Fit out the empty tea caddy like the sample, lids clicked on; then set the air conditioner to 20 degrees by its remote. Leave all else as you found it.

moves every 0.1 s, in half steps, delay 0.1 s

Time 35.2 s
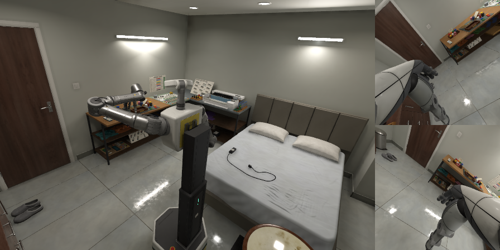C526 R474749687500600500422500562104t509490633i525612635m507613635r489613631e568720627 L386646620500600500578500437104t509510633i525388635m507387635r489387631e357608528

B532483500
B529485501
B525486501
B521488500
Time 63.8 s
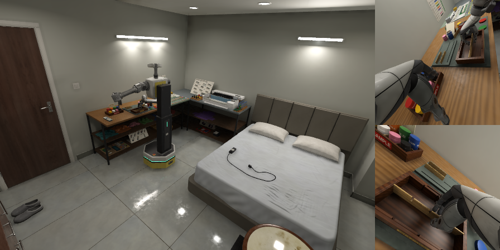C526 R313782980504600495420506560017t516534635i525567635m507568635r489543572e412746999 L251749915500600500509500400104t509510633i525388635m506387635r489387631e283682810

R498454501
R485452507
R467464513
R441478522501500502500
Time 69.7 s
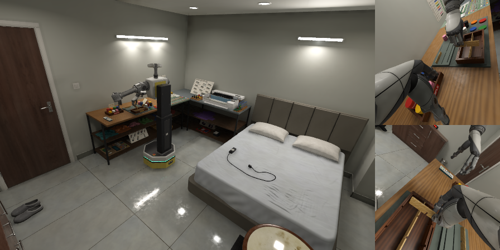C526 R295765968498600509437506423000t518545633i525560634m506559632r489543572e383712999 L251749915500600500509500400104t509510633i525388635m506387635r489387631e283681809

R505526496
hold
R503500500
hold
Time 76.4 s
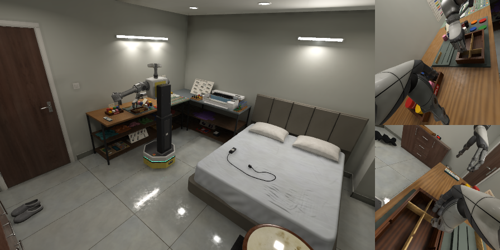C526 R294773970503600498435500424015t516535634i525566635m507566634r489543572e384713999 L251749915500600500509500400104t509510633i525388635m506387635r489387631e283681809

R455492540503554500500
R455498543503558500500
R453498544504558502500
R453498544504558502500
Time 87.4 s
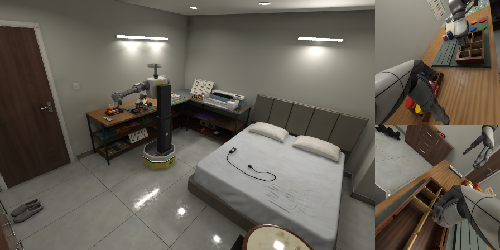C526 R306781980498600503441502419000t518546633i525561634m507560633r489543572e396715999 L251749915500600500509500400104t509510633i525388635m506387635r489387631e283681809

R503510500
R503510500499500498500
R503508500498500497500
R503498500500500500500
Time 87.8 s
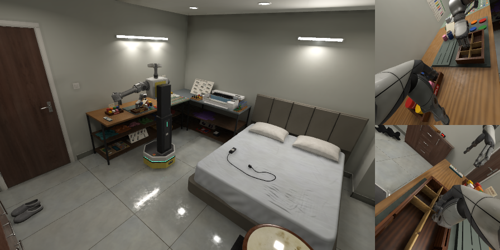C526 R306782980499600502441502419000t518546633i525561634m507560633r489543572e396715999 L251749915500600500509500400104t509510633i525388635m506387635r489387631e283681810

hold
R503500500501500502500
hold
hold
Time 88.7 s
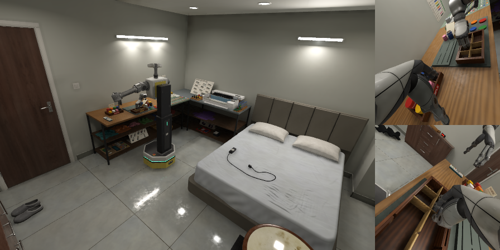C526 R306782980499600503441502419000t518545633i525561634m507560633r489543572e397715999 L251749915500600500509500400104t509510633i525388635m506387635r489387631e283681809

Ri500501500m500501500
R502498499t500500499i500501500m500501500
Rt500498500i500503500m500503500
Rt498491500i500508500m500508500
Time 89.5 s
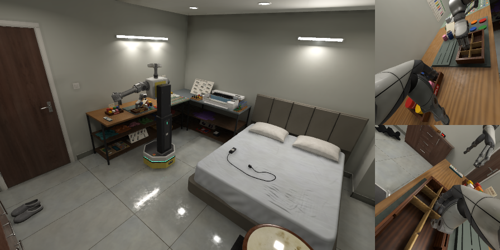C526 R306782979499600503441502419032t515528634i525576635m507575635r489543572e396715999 L251749915500600500509500400104t509510633i525388635m506387635r489387631e283681809

R504474502500502500500t498488500i500512500m499512500
R506458508500508500500t498488500i500511500m500511500
R511460524500522500500t498490500i500509500m500509500
R519470541498536501500i500505500m500505500
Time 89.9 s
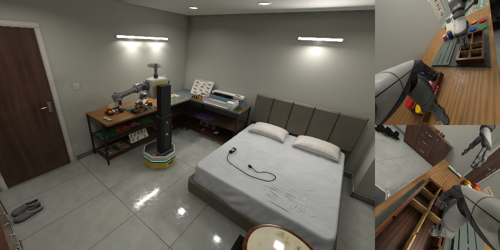C526 R306776981499600503438502422061t512513634i525592635m507590635r489543572e399714999 L251749915500600500509500400104t509510633i525388635m506387635r489387631e283681809

R525478556498550501500i500501500m500501500
R529482564498558501500i500498500
R530484568501562502500
R527482568501562502500
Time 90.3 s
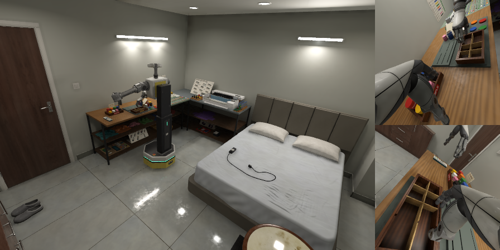C526 R311771992499600502414501449068t512509634i525594635m507593635r489543572e414719999 L251749915500600500509500400104t509510633i525388635m506387635r489387631e283681809

R528482569501562502500
R528482569500560500500
R530484568500560500500
R530484568501562502500
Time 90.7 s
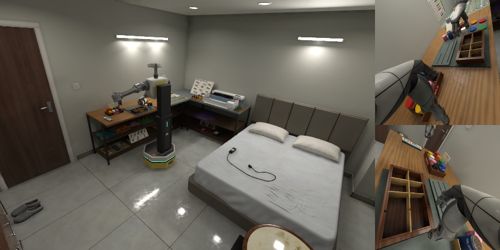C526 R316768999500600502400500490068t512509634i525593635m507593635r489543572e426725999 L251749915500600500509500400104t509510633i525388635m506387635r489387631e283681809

R530484568501562502500
R528484566501562502500
R527484568500562500500
R527484568502562499500
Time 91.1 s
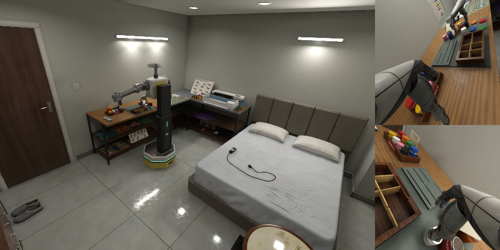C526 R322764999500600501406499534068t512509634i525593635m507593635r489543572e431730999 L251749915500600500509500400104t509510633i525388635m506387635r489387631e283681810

R528482569502562499500
R528482569502562499500
R528482569501562502500
R528482566501562502500e477510487
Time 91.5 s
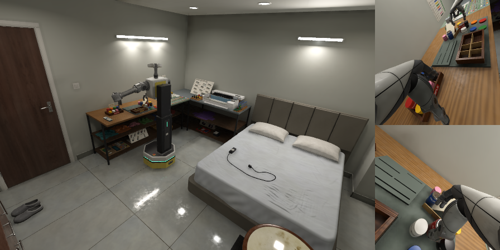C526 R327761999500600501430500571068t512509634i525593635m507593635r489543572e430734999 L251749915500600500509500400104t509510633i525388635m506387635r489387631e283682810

R528484566502562499500
R528482569502562499500
R528484569500562500500
R528484569500562500500
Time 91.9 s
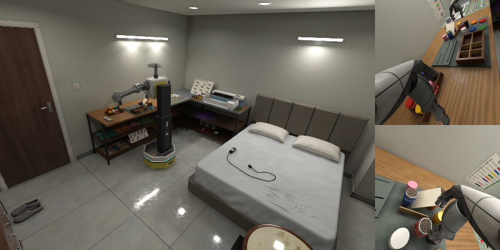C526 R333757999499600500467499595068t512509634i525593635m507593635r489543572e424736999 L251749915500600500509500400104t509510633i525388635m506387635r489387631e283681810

R527486565500560497500
R525492559502554499500e457494503
R520510545502542499500
R514532532502528499500
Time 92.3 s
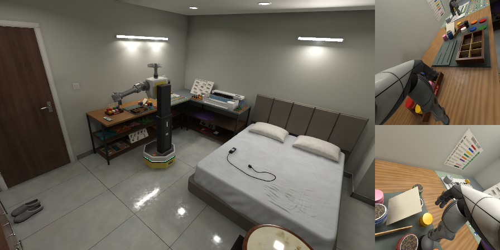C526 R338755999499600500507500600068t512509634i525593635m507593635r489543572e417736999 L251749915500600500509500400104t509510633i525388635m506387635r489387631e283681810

R508550517500514500500
R504556505
R503536500
hold
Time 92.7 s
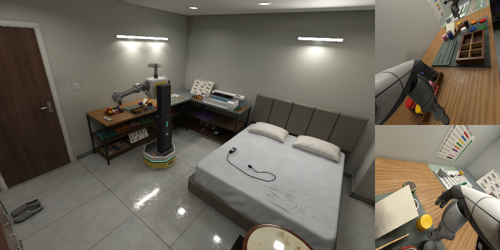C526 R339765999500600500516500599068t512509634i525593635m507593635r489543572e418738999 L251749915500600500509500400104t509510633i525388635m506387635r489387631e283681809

hold
R502502499i500499500
R500518500t501504500i500496500m500496500
R500536500t501505500i500494500m500495500
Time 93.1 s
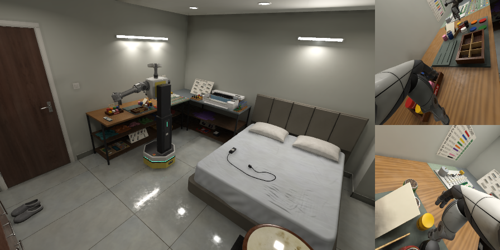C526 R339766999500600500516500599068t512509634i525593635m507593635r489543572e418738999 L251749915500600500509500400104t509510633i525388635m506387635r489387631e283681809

R500544500m500495500e501504494
R502544499502500499500t501504500i500495500m500495500e502502496
R503536500t501504500i500495500m500495500
R503528500t501504500i500495500m500495500
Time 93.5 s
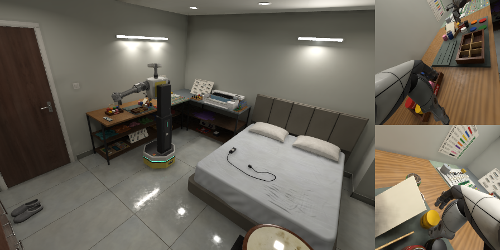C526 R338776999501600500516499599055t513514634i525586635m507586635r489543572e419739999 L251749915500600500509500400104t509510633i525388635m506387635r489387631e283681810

R503514500498500501500t501504500i500495500m500495500
Rt501504500i500495500m500496500
Rt501504500i500496500m500496500
Rt501504500i500496500m500496500
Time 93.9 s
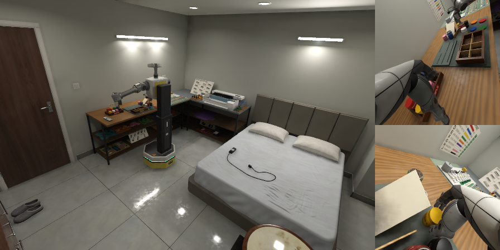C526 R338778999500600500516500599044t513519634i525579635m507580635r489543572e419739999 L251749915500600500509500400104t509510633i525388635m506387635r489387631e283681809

Rt501504500i500496500m500496500
Rt501504500i500501500m500496500
Rt500507499i500497499m500497499r500500499
Rt502522495i499489498m500490497r500500497
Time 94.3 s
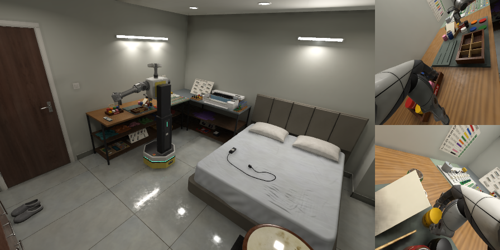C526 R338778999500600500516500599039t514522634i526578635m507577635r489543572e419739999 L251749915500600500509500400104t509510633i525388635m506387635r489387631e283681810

Rt503536488i498481495m499483493
Rt504539486i498480495m499481493r500500497
R503494500t504539486i497479494m499480493r500500497
R503476500t504539486i497478494r500500497
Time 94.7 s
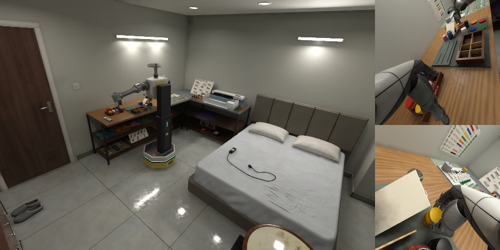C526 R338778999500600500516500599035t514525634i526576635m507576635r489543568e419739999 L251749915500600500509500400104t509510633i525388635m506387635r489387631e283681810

R503450500t504539486r500500497
R502422499t504539485i498479494r500501497
R502402496t504540485r500501497e482482526
R498408481500496500500t504540485r500501497
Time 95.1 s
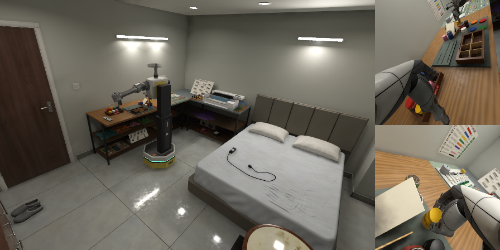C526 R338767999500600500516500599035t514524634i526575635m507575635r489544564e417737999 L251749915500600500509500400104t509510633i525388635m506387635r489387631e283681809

R496428462500490500500t504540485
R490458435499482498500t504540485r500501498
R486482410499476498500t504540485
R484498394499472498500t504540485r500502499e500516474
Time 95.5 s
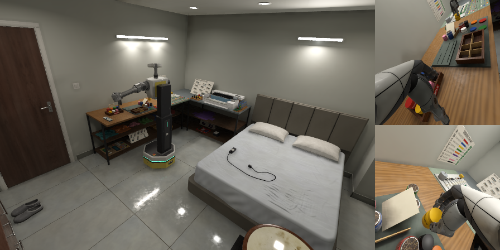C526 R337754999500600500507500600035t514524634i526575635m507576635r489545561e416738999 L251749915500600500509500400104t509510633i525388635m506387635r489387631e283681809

R483504389500472500500t504540485e502516473
R483506389500472500500t504540485e498518471
R483506389497470500500t504540485e494518469
R483506389497470500500t504540485e491516469
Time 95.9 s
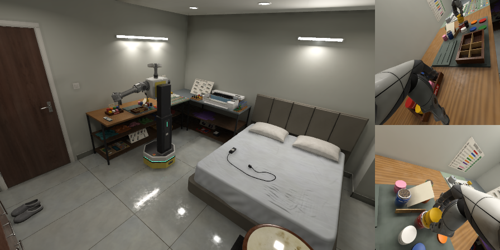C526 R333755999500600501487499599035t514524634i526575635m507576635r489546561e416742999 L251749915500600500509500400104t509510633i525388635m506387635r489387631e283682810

R480506389497470500500t504540485e486514468
R477508389499470498500t504540485e481512469
R473506390500468500500t504540485e475510471
R467506392498468501500t504540485e470508470
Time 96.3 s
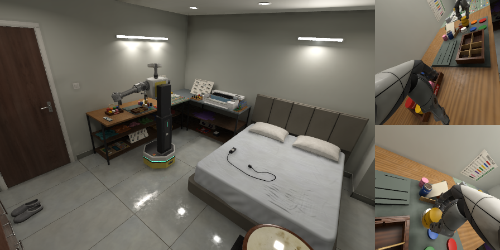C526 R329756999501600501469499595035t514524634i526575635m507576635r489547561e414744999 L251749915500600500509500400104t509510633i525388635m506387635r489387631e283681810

R462506395497468500500t504540485e462506471
R456508397497466500500t504540485e456502473
R452506398498466501500t504540485e454500473
R451506397498466501500t504540485e450498471
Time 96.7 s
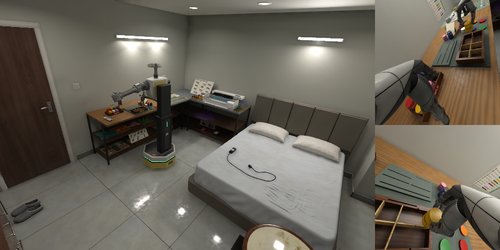C526 R319758988500600501445499583035t514524634i526575635m507576635r489547561e404745999 L251749915500600500509500400104t509510633i525388635m506387635r489387631e283682810

R450506399498468501500t504540485e448496472
R449506401497466500500t504540485e448494472
R450504402498466501500t504540485e448492472
R457506415498470501500t504540485e455492474
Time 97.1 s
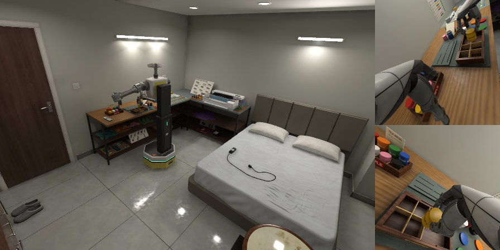C526 R308759967501600501427500568035t514524634i526575635m507576635r489547561e393744993 L251749915500600500509500400104t509510633i525388635m506387635r489387631e283682810

R466510430498476501500t504540485e466492478
R480522457497486502500t504540485e486496488
R493532480498494501500t504540485
R499526496t504540485
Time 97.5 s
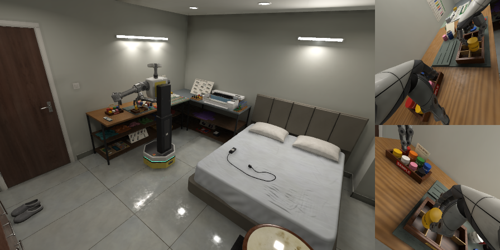C526 R302763955500600501418500557035t514524634i526575635m507576635r489547561e389743990 L251749915500600500509500400104t509510633i525388635m506387635r489387631e283682810

Rt504540485
R503498500498500501500t504540485
Rt504540485
R503498500498500501500t504540485
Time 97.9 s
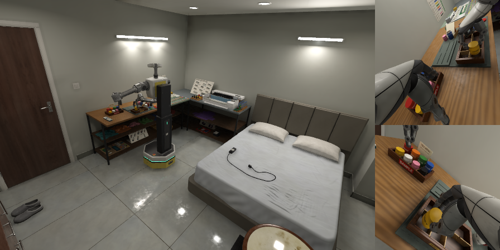C526 R302766954500600501418500557035t514524634i526575635m507576635r489547561e390743990 L251749915500600500509500400104t509510633i525388635m506387635r489387631e283682810

R503502500497500502500t504540485
R503508500495500504500t504540485
R504518502t504540485
R504526502498500501500t504540485
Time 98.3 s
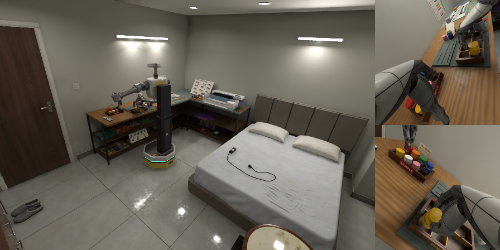C526 R301767954499600498418500557035t514524634i526575635m507576635r489547561e392744990 L251749915500600500509500400104t509510633i525388635m506387635r489387631e283682810

R503532500498500501500t504540485
R503534500t504540485
R503528500t504540485
R503520500t504540485
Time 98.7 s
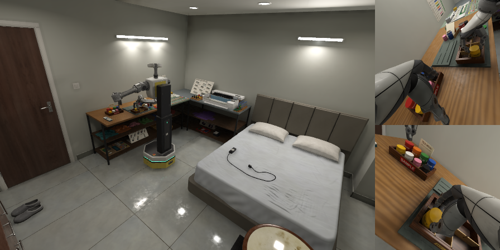C526 R301774954498600498418500557035t514524634i526575635m507576635r489547561e395745990 L251749915500600500509500400104t509510633i525388635m506387635r489387631e283682810

R504510499t504540485
Rt504540485i496479493
Rt504540485
Rt504540485
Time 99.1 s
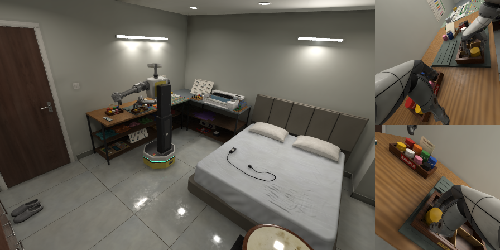C526 R302776954498600498418500557035t514524634i525575635m507576635r489547561e395745990 L251749915500600500509500400104t509510633i525388635m506387635r489387631e283682810

Rt503531491i498484496m500486495
R503500500t501511498i500494499m500495499
R503502500t500499500i501500500m501500500
Ri500501500m500501500
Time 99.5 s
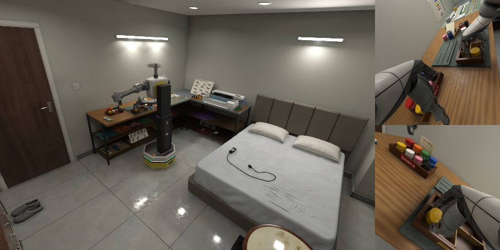C526 R302776954498600498418500557037t514523634i526576636m507576635r489547561e395745990 L251749915500600500509500400104t509510633i525388635m506387635r489387631e283682810

hold
Rt500500499i499501500m500501500
Rt500498500i500503500m500503500
Rt499494500i500507500m500507500r500499503
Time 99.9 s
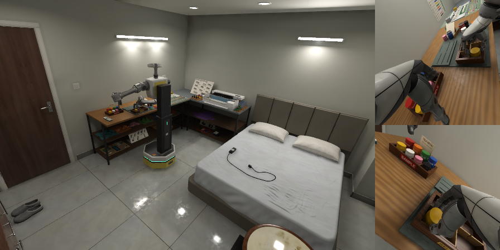C526 R302777954498600498418500557041t514521634i525579636m507579635r489547561e395745990 L251749915500600500509500400104t509510633i525388635m506387635r489387631e283682810

Rt499492500i500510500m500509500r500498506
R504488505t499491500i500510500m500510500r500497507e492496509
R505476514t499492500i500509500m500509500r500498507
R514476537i500505500
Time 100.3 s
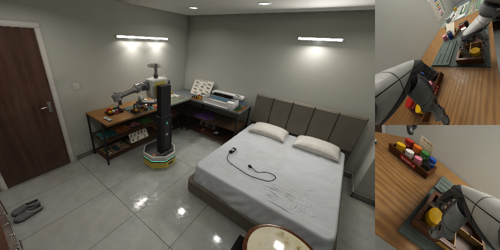C526 R302774955498600498418500557063t512511634i525590636m507590636r489543568e395745992 L251749915500600500509500400104t509510633i525388635m506387635r489387631e283682810

R524482565502502499500r500500503
R535488589502504499500e541492557
R540490601e548488566
R540488605500504500500e554484567
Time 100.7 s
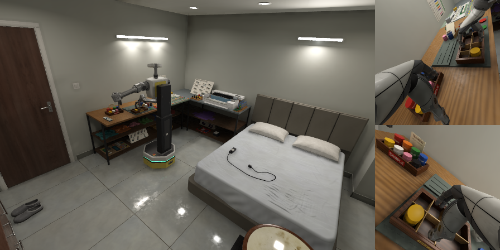C526 R308772972499600498419500558068t512509634i525593636m507593635r489543571e403743999 L251749915500600500509500400104t509510633i525388635m506387635r489387631e283682810

R540488608502504499500e554482564
R539486606502504499500e553478563
R540488605502504499500e555474561
R542488607502504499500e558470559
